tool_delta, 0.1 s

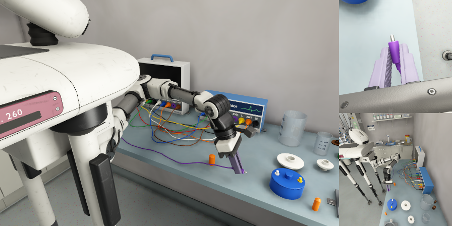R 219 471 575, 35 92 -19, -49 0 -87, 13. Base. Camera 535, -1 42 91, 100 2 0

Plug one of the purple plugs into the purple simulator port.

R506482458505500489487 B500500500
